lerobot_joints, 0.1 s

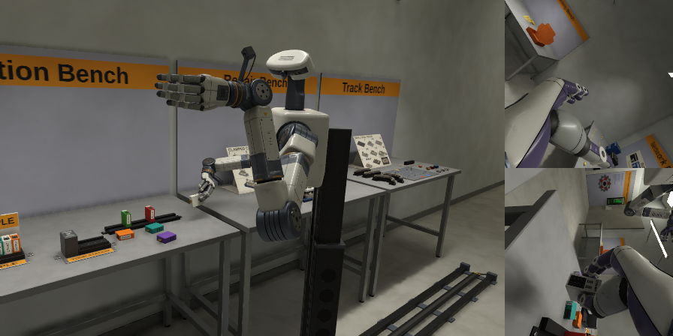R joints -6 57 -2 85 -56 82 28, 421 -363 104, 55 52 -66, -55 82 18, 18, tips 15 31 125, 23 63 125, 10 64 125, -9 40 60, -21 40 54. L joints 26 56 38 133 25 -88 114, 431 527 655, 100 -5 7, -5 -100 1, 96, tips 15 12 123, 21 -106 124, 4 -106 125, -13 -107 122, -28 -104 102. Torso joints 830. Camera 302 1376 654, -7 -97 -22, -100 7 4
{"right_j1.pos": -6.4, "right_j2.pos": 57.0, "right_j3.pos": -1.7, "right_j4.pos": 85.1, "right_j5.pos": -56.3, "right_j6.pos": 82.4, "right_j7.pos": 28.0, "right_grip.pos": 18, "right_thumb_x.pos": 14.7, "right_thumb_y.pos": 31.0, "right_thumb_z.pos": 124.5, "right_index_x.pos": 23.3, "right_index_y.pos": 63.3, "right_index_z.pos": 125.4, "right_middle_x.pos": 9.7, "right_middle_y.pos": 64.1, "right_middle_z.pos": 125.0, "right_ring_x.pos": -9.5, "right_ring_y.pos": 39.9, "right_ring_z.pos": 59.9, "right_little_x.pos": -21.1, "right_little_y.pos": 39.9, "right_little_z.pos": 54.3, "left_j1.pos": 25.6, "left_j2.pos": 56.1, "left_j3.pos": 38.3, "left_j4.pos": 132.7, "left_j5.pos": 25.4, "left_j6.pos": -88.0, "left_j7.pos": 114.4, "left_grip.pos": 100, "left_thumb_x.pos": 15.0, "left_thumb_y.pos": 12.0, "left_thumb_z.pos": 123.1, "left_index_x.pos": 21.1, "left_index_y.pos": -105.6, "left_index_z.pos": 124.2, "left_middle_x.pos": 4.0, "left_middle_y.pos": -106.2, "left_middle_z.pos": 125.3, "left_ring_x.pos": -12.6, "left_ring_y.pos": -106.9, "left_ring_z.pos": 121.5, "left_little_x.pos": -28.1, "left_little_y.pos": -104.4, "left_little_z.pos": 102.2, "t1.pos": 829.7}

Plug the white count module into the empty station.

{"right_j1.pos": -7.2, "right_j2.pos": 58.7, "right_j3.pos": -0.3, "right_j4.pos": 85.6, "right_j5.pos": -52.4, "right_j6.pos": 80.6, "right_j7.pos": 36.9, "right_grip.pos": 3, "right_thumb_x.pos": 20.2, "right_thumb_y.pos": 73.0, "right_thumb_z.pos": 102.4, "right_index_x.pos": 20.1, "right_index_y.pos": 40.3, "right_index_z.pos": 115.6, "right_middle_x.pos": 5.3, "right_middle_y.pos": 42.5, "right_middle_z.pos": 114.4, "right_ring_x.pos": -9.5, "right_ring_y.pos": 41.0, "right_ring_z.pos": 56.9, "right_little_x.pos": -21.1, "right_little_y.pos": 40.9, "right_little_z.pos": 52.3, "left_j1.pos": 25.6, "left_j2.pos": 56.1, "left_j3.pos": 38.3, "left_j4.pos": 132.7, "left_j5.pos": 25.4, "left_j6.pos": -88.0, "left_j7.pos": 114.4, "left_grip.pos": 100, "left_thumb_x.pos": 15.0, "left_thumb_y.pos": 12.0, "left_thumb_z.pos": 123.1, "left_index_x.pos": 21.1, "left_index_y.pos": -105.6, "left_index_z.pos": 124.2, "left_middle_x.pos": 4.0, "left_middle_y.pos": -106.2, "left_middle_z.pos": 125.3, "left_ring_x.pos": -12.6, "left_ring_y.pos": -106.9, "left_ring_z.pos": 121.5, "left_little_x.pos": -28.1, "left_little_y.pos": -104.4, "left_little_z.pos": 102.2, "t1.pos": 829.7}
